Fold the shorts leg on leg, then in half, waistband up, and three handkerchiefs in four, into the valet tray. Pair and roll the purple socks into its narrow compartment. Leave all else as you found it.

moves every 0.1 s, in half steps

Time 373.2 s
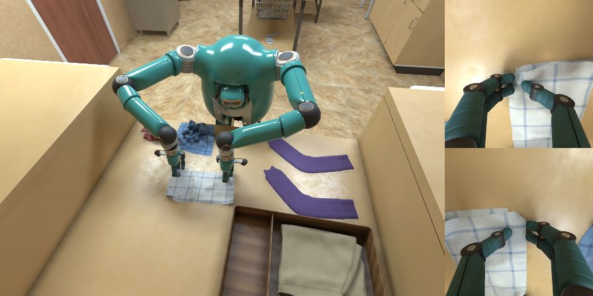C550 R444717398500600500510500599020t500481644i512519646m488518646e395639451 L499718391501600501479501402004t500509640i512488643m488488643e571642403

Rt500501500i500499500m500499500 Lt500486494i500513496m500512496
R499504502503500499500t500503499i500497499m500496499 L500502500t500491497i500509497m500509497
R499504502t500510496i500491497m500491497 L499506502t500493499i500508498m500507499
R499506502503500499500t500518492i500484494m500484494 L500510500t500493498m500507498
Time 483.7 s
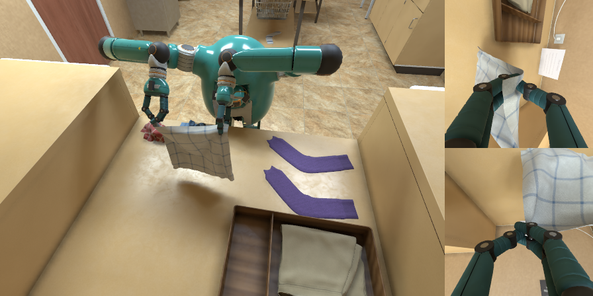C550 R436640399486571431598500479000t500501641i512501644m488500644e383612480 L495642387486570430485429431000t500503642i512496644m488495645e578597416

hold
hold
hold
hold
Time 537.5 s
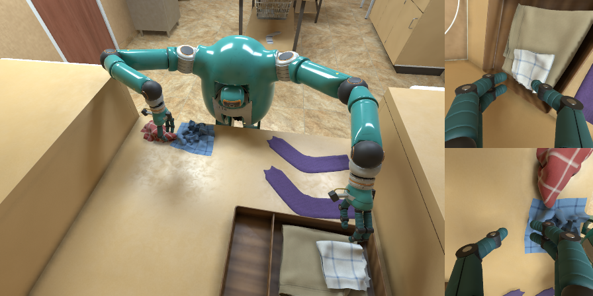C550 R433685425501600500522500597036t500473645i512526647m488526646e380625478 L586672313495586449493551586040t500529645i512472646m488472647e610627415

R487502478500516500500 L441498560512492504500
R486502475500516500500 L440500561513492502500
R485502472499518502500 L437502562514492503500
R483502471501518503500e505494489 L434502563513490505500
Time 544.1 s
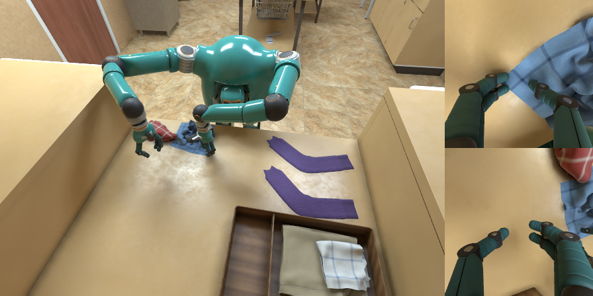C550 R420687403500600500567500575033t500475645i512525647m488525646e384627469 L474717429499600501445499584031t500525646i512476647m488476647e543636407

hold
Li500499500
Lt500501500
hold
Lt500499500i500501500
Lt500495498i500503499m500503499
Lt500490497i500507498m500507498
L502506501t500483494i500512496m500512496
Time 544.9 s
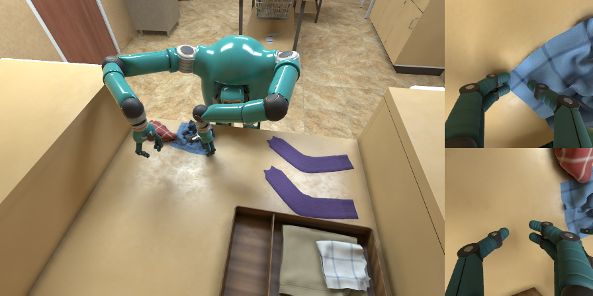C550 R420687403500600500567500575033t500475645i512525647m488525646e384627469 L474717429500600501445499584024t500521644i512479646m488479645e543636407

Lt500480492i500516495m500516495
L500504500t500483493i500514496m500514496
Lt500489496i500511497m500511497
L499504502498500499500t500511507i500492504m500492504
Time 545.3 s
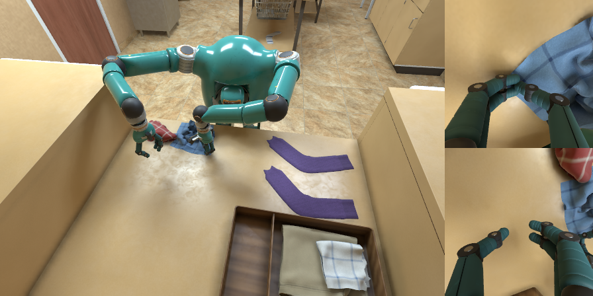C550 R420687403500600500567500575033t500475645i512525647m488525646e384627469 L474718429500600501446499584000t500502637i512494641m488494641e543636407

L499506502t500514508i500490505m500490505
L500508500t500509506i500494504m500494504
Lt500506504
Lt500501502i500498502m500498502
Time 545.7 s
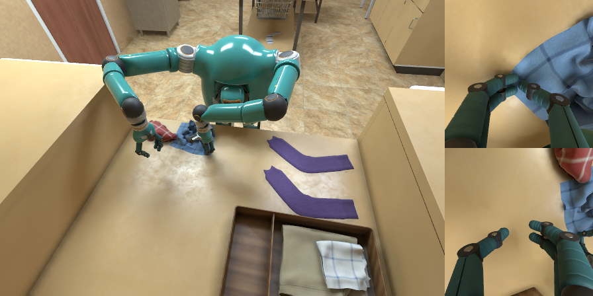C550 R420687404500600500567500575033t500475645i512525647m488525646e384627469 L474717429500600500446500584000t500507642i512491644m488491644e542636407

Lt500493498i500504499m500504499
L503510499498500499500t500486493i500511496m500511496
L503508499t500485492i500512495m500512495
Li500510497m500510497
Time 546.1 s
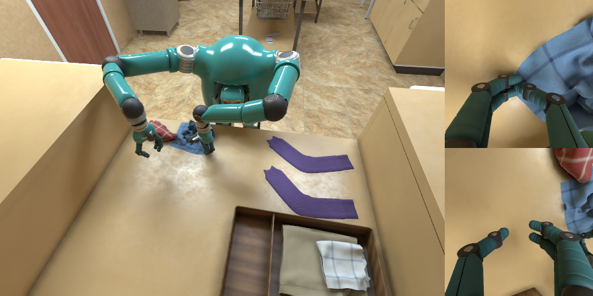C550 R420687403500600500567500575033t500475645i512525647m488525646e384627469 L474718429500600499446501584000t500501640i512497642m488496642e542636407

L499504502499500497500t500489494i500508497m500509497
Lm500509497
L500500500500500500500t500505505i500497504m500497504
hold
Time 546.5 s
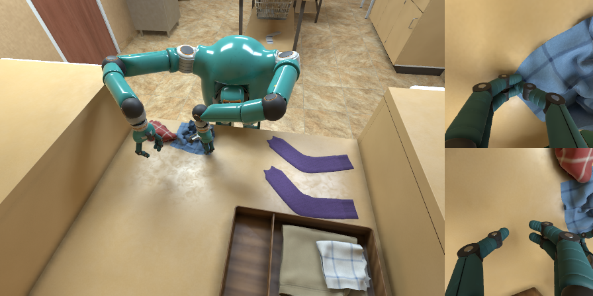C550 R420687403500600500567500575033t500475645i512525647m488525646e384627469 L474717429500600499446501584000t500503643i512496644m488496644e542635407

Lt500503504i500499503m500499503
Lt500499502i500501502m500501502
Li500502501m500502501
Lt500498501i500503501m500503501
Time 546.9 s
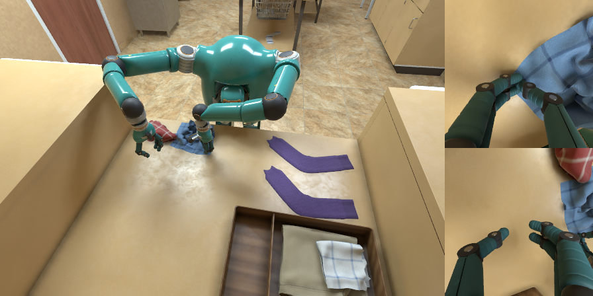C550 R420687404500600500567500575033t500475645i512525647m488525646e384627469 L474717429500600499446501584000t500503645i512497647m488496647e542635407

Lt500497499i500502499m500502499
Lt500488494i500509496m500509496
Lt500480488i500516492m500516492
Lt500478486i500518490m500518490
Li500517491m500515492
hold
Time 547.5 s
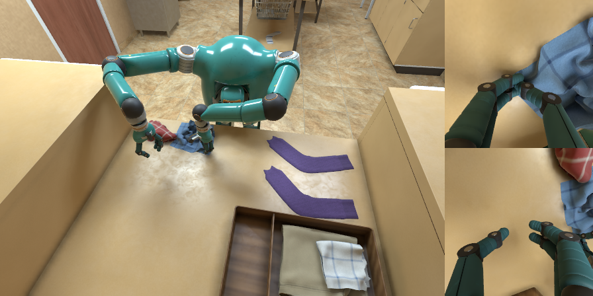C550 R420687403500600500567500575033t500475645i512525647m488525646e384627469 L474717429500600499446501584000t500499643i512500645m488500645e542635407

Lt500481488
hold
L500508500
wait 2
L502502501502500501500
L502498501t500482489
L500492500t500488493i500509495m500508496
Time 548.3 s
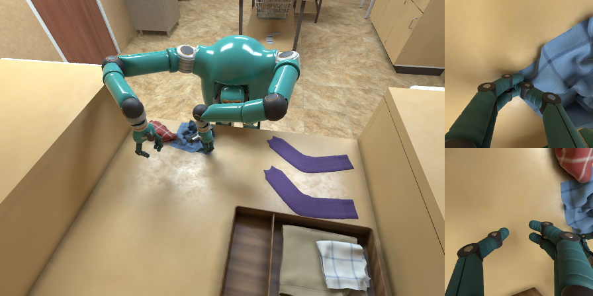C550 R420687403500600500567500575033t500475645i512525647m488525646e384627469 L474717429500600499446500584000t500499643i512500645m488500645e542635407

L500486500502500501500t500499498i500500499m500500499
L500484500t500511501i500490501m500490501
L500486500t500508502i500494501m500494501
L499486502t500515502i500487501m500487501
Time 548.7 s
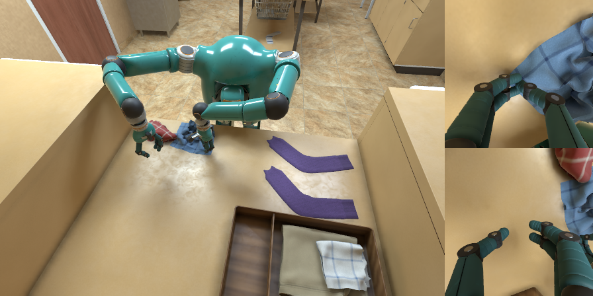C550 R420687403500600500567500575033t500475645i512525647m488525646e384627469 L474714429499600500446500584000t500505644i512495646m488495645e543634407

L498486504t500507502i500494501m500493502
L496486503t500511501i500489501m500489501
L496488504t500504500i500496500m500495500
L495488506t500510500i500490500m500490500
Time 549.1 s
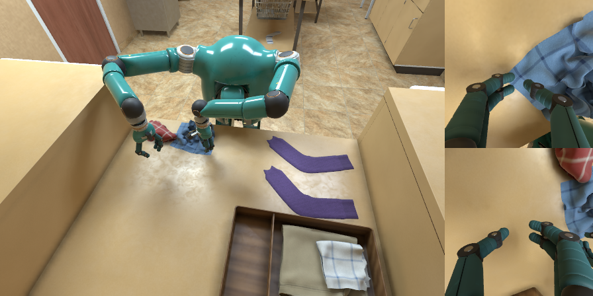C550 R420687403500600500567500575033t500475645i512525647m488525646e384627469 L474711430499600500446500584016t500517646i512484647m488484647e543632407

L495488506t500503500i500497500m500497500
L495490506t500509500i500491500m500491500
L495492506t500506500
L496496504
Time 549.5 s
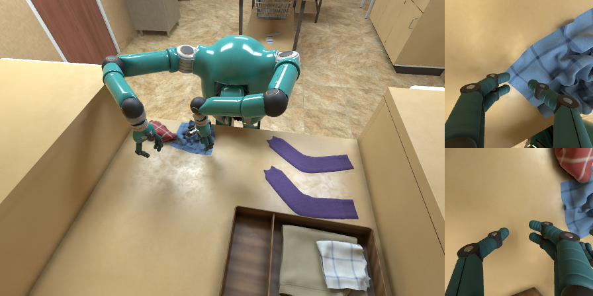C550 R420687403500600500567500575033t500475645i512525647m488525646e384627469 L473709431500600500446500584032t500525646i512476647m488476646e542631408

hold
hold
hold
L502506501t500501500i500499500m500499500
L502512501t500502500i500498500m500498500
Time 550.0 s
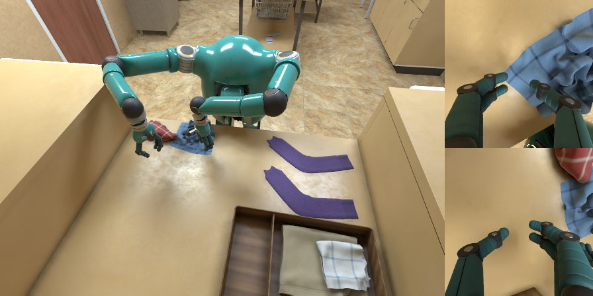C550 R420687403500600500567500575033t500475645i512525647m488525646e384627469 L473709432500600500446500584036t500527646i512474647m488474646e541631408

L502518501t500502500i500498500
L502518501t500503500i500497500m500497500
L504520502m500498500
L504520502501500498500t500502500i500497500m500498500
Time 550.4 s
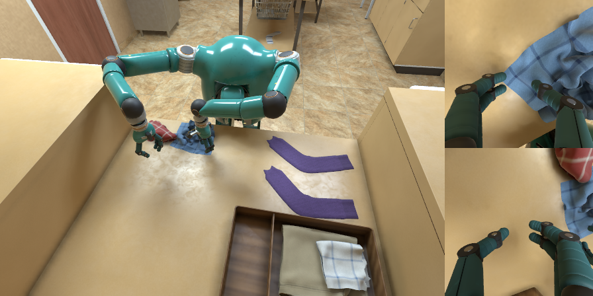C550 R420687403500600500567500575033t500475645i512525647m488525646e384627469 L473713432500600500446500584042t500530646i512471647m488471647e541633408

L502518501
L502514501t500501500i500499500m500499500
L502508501
hold
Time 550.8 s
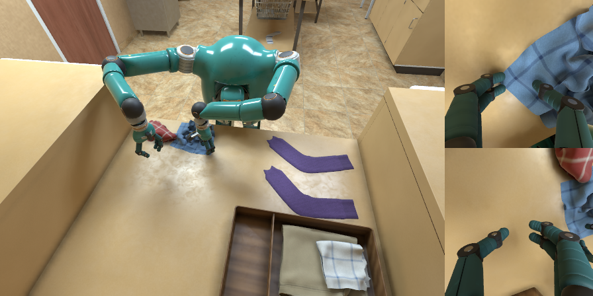C550 R420687403500600500567500575033t500475645i512525647m488525646e384627469 L473716432500600501446500584044t500531646i512470647m488470647e541635408

hold
L500502500
L500506500
L500510500
L500510500
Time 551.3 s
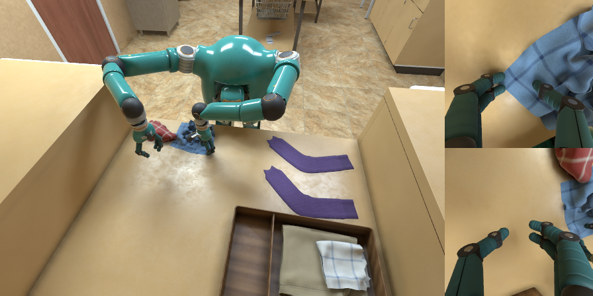C550 R420687403500600500567500575033t500475645i512525647m488525646e384627469 L473717432500600500446500584044t500531646i512470647m488470646e541636408

L500510500
hold
hold
L500508500
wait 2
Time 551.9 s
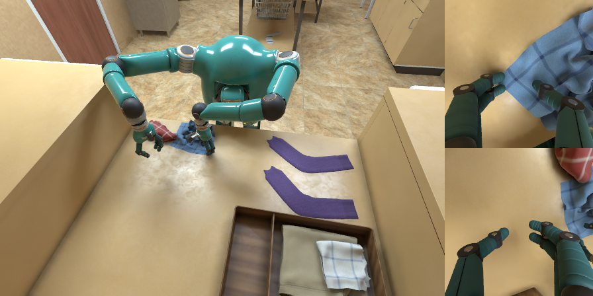C550 R420687403500600500567500575033t500475645i512525647m488525646e384627469 L473717432500600500446500584044t500531645i512469646m488470646e541636408

hold
Lt500495499i500504500m500503500
Lt500489498i500508499m500508499
L500506500498500499500t500481495i500514497m500514497
Lt500478492i500518495m500518495
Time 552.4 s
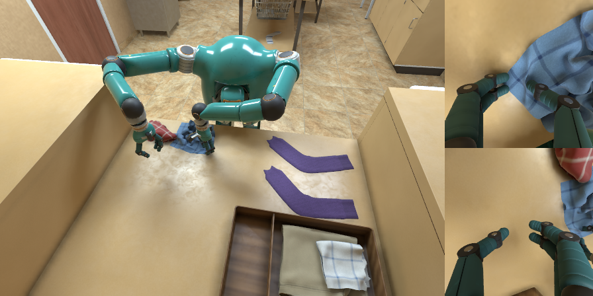C550 R420687403500600500567500575033t500475645i512525647m488525646e384627469 L473717432501600499446501584021t500517642i512479645m488479644e540636408

L499506502t500484494i500514496m500514496
Lt500495499i500507499m500507499
L500504500t500503504i500500502m500500502
L500506500498500499500t500505505i500498503m500498503
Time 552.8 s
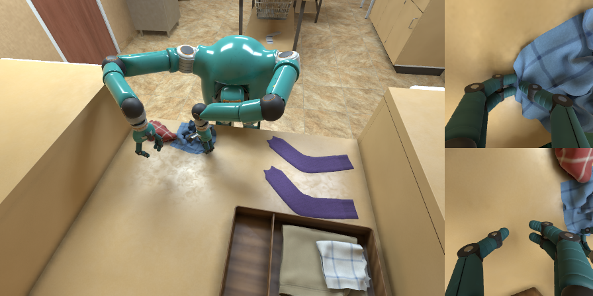C550 R420687403500600500567500575033t500475645i512525647m488525646e384627469 L473718432500600499446501584003t500509641i512489643m488489642e540636408

L500508500t500506504i500496503m500496503
L500510500t500508503i500494503m500494503
Lt500511504i500492503m500492503
Lt500509504i500494503m500494503
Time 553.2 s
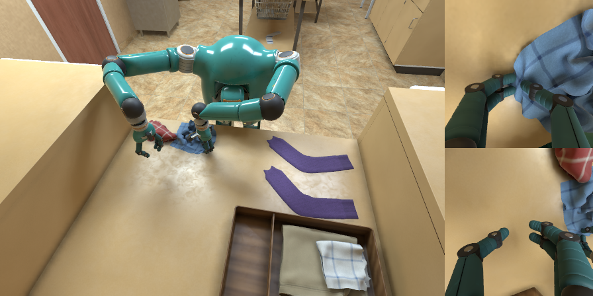C550 R420687404500600500567500575033t500475645i512525647m488525646e384627469 L473718432501600498446502584007t500512642i512487644m488487644e540636408

L503508499498500499500t500510505i500493504m500493504
Lt500506504i500497503m500497503
L502510501t500499501i500501501m500501501
L502510501499498497500t500491497i500508498m500507498
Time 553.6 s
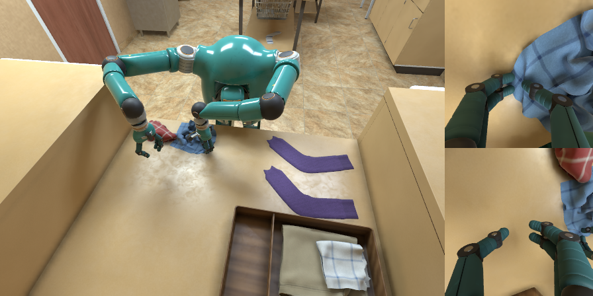C550 R420687404500600500567500575033t500475645i512525647m488525646e384627469 L473717432501600497446503584009t500513644i512486646m488486646e540635408

Lt500484493i500513495m500513495
L503508499t500484492i500513495m500513495
L500504500t500487494i500510496m500510496
Li500511496m500511496
L500506500498500499500t500486493i500512496m500512496
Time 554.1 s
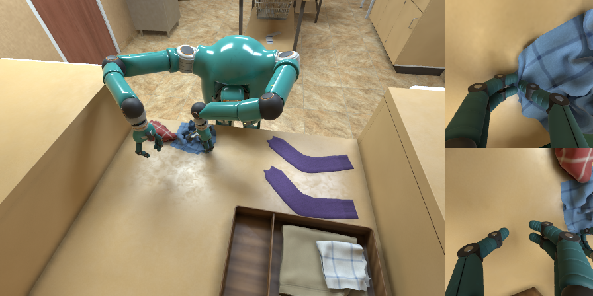C550 R420687403500600500567500575033t500475645i512525647m488525646e384627469 L473717432502600497445504583000t500507642i512491644m488491644e539635408

L500508500t500485492i500512495
Li500513495m500513495
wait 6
L500506500
hold
hold
L504492497503502499500
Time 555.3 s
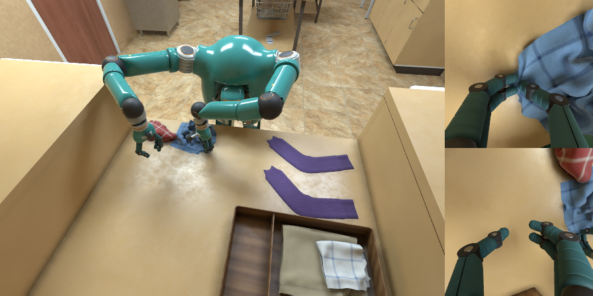C550 R420687403500600500567500575033t500475645i512525647m488525646e384627469 L473717432502600496445505583000t500507642i512491644m488491644e538635408

L510478494506502501500
L513474488505502503500t500484492
L516480486505500503500
L523488480i500513494
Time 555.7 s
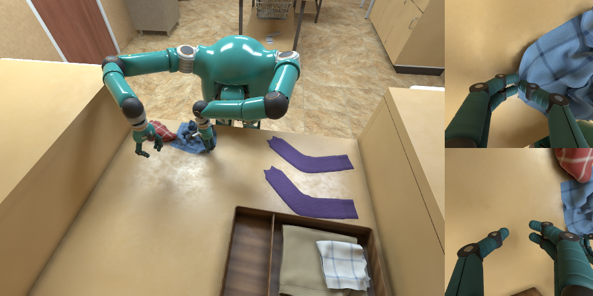C550 R420687403500600500567500575033t500475645i512525647m488525646e384627469 L475713430501600499446501584000t500507643i512491645m488491645e544633407

L528492476t500483491m500513494
L532494472m500514494
L535494466
L537496463
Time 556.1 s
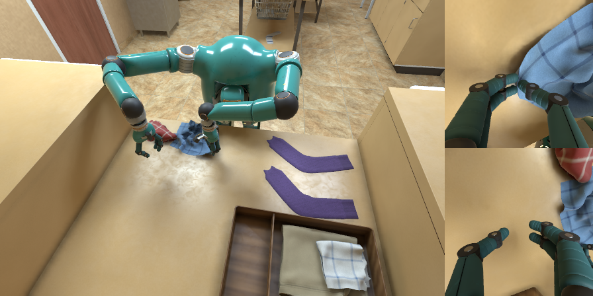C550 R420687403500600500567500575033t500475645i512525647m488525646e384627469 L482711424501600500446500584000t500507643i512491645m488491645e552632405

L537498463i500514494
L535500462
L531500462
L528500463
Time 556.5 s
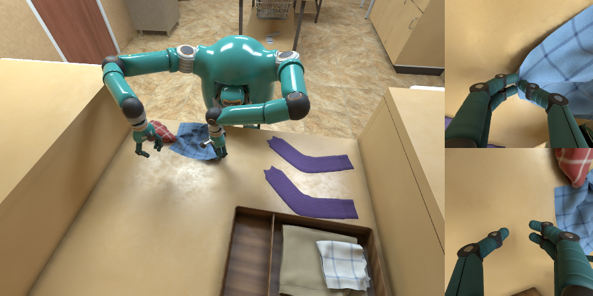C550 R420687403500600500567500575033t500475645i512525647m488525646e384627469 L490711416500600500446500584000t500507643i512491645m488491645e561632403

L526500462
L524500461
L524500461
L522500462
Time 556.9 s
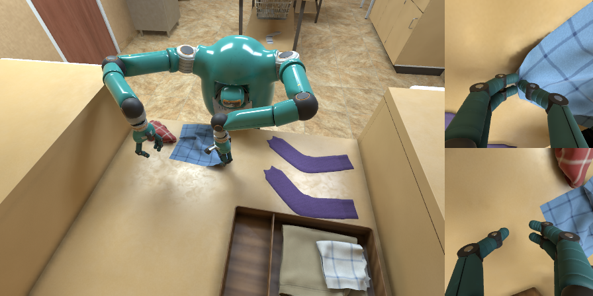C550 R420687403500600500567500575033t500475645i512525647m488525646e384627469 L495711407501600500446500584000t500507643i512491645m488491645e567632403

L520500461
L519500463
L518500464
L515500465
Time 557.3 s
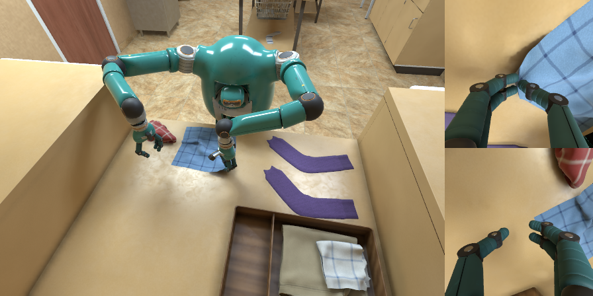C550 R420687403500600500567500575033t500475645i512525647m488525646e384627469 L499711399501600500446500584000t500507643i512491645m488491645e571633403

L512500468
L508500479
hold
hold
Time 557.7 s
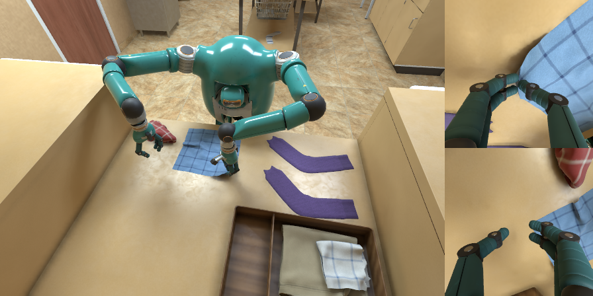C550 R420687403500600500567500575033t500475645i512525647m488525646e384627469 L501711395501600500446500584000t500507643i512491645m488491645e573633403

hold
hold
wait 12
R515512505500506500500t500499500
R531526509500510500500t500498500i500502500m500502500
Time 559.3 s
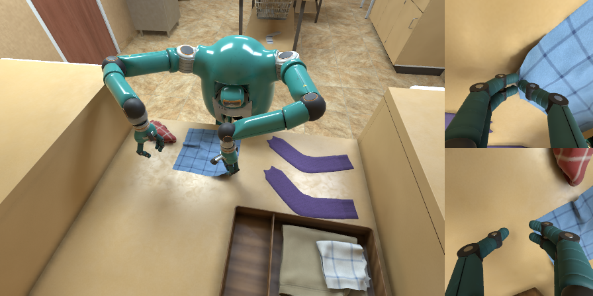C550 R422689404500600500569500573033t500474645i512525647m488525646e384627469 L501711395501600500446500584000t500507643i512491645m488491645e573633403

R539536511500512500500t500498500
R541538512500514500500t500497500i500503500m500503500
R542538515500516500500
R545538514500516500500t500497500i500503500m500503500
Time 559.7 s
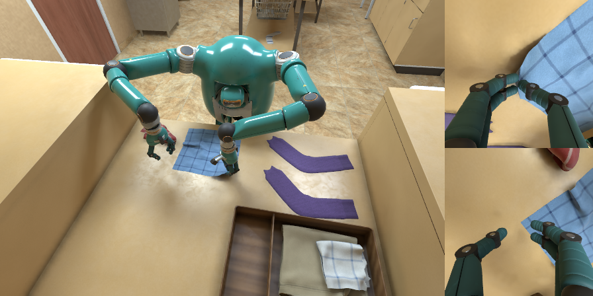C550 R430696406500600500575500566038t500472645i512527647m488527646e385630466 L501711395501600500446500584000t500507643i512491645m488491645e573633403

R545538514500516500500
R545536514500514500500t500497500i500503500m500503500
R541534512500514500500t500498500
R535530511500512500500i500501500m500501500
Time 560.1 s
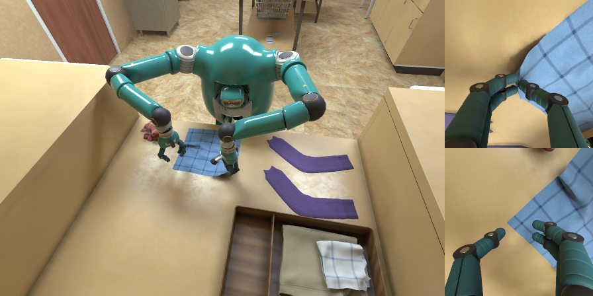C550 R440704409499600500583501556045t500468645i512530647m488530646e387634461 L501711395501600500446500584000t500507643i512491645m488491645e573633403

R521518508
R507506504501502498500
hold
hold
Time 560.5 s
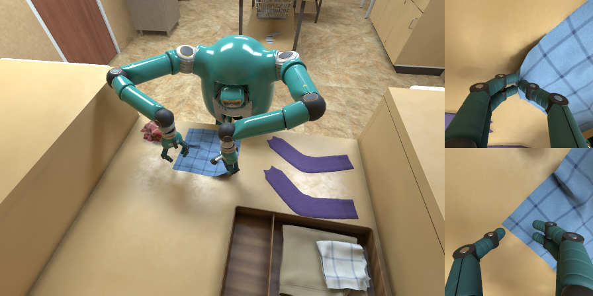C550 R442706410500600500584500555045t500468645i512530647m488530646e388636460 L501711395501600500446500584000t500507643i512491645m488491645e573633403

hold
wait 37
R501510498
R503518499
R503524499
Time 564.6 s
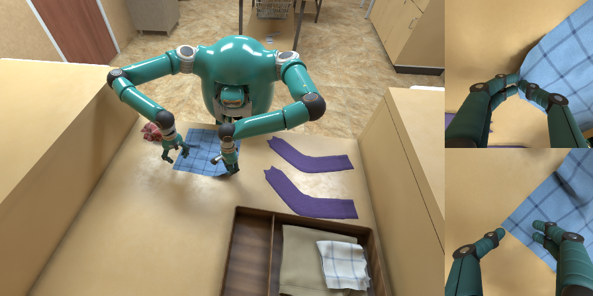C550 R442708410500600500583500555045t500468645i512530647m488530646e388637460 L501711395501600500446500584000t500507643i512491645m488491645e573633403

R503524499501500498500e502506496
R502526501
R503524499
R503524499501500498500
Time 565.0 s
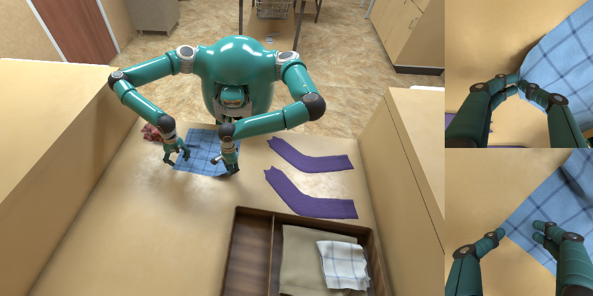C550 R443714410501600501583499555045t500468645i512530647m488530646e389639459 L501711395501600500446500584000t500507643i512491645m488491645e573633403

R503522499
R502512501
hold
R500500500
hold
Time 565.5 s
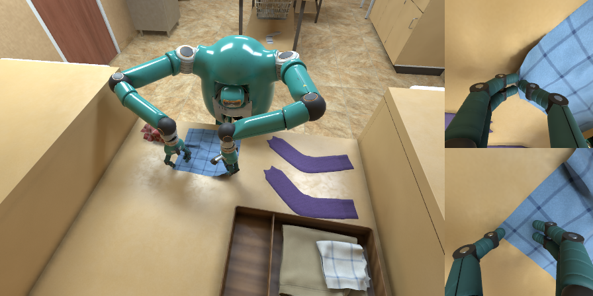C550 R443716410502600501583498555045t500468645i512530647m488530646e389640459 L501711395501600500446500584000t500507643i512491645m488491645e573633403

hold
hold
R500504500
R500506500
R500508500
